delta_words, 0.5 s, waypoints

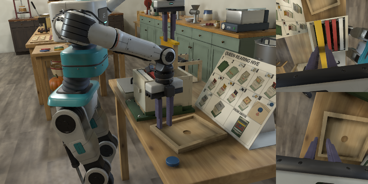R 80 456 867, 0 100 0, 90 0 44, 30. L 134 196 1202, 0 100 1, -96 0 -27, 22. Base. Camera 529, -1 35 94, 100 4 0

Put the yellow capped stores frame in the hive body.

R right 0 L left 2 down 101 near 8 tipaway 0 close 22 B500500500
